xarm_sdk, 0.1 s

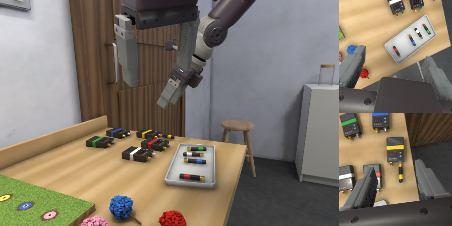R 618 -99 121, 56 0 -83, 0 -100 0, 62. L 514 160 221, 23 -37 -90, -51 -83 21, 94. Camera 350 485 228, 40 -89 -22, -91 -41 -1
right.set_servo_cartesian([617.6, -99.2, 120.8, 179.9, -33.7, -0.1])
right.set_gripper_position(560)
left.set_servo_cartesian([514.0, 160.4, 220.7, 167.1, -22.6, -26.5])
left.set_gripper_position(850)

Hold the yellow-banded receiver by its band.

right.set_servo_cartesian([646.7, -87.8, 98.0, 179.7, -38.7, -2.5])
left.set_servo_cartesian([514.5, 159.9, 220.6, 171.3, -24.7, -36.7])
